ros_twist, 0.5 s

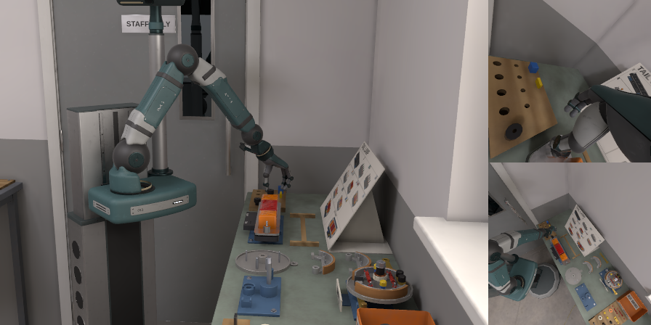R 161 525 79, 0 -1 -100, 22 98 -1, 52, tips 18 11 125, 24 78 126, 6 77 125. Base. Camera 1561 -793 627, -75 62 -23, 64 77 1

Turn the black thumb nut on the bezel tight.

twist: {linear: {x: 0.052, y: -0.026, z: -0.001}, angular: {x: 0.01, y: 0.00, z: -0.11}}
gripper: {position: 0.042}
thumb: {thumb_x: -0.008, thumb_y: 0.008, thumb_z: -0.001}
index: {index_x: 0.000, index_y: 0.000, index_z: 0.000}
middle: {middle_x: 0.000, middle_y: 0.000, middle_z: 0.000}
cmd_vel: {linear: {x: 0.000, y: 0.000}, angular: {z: 0.000}}
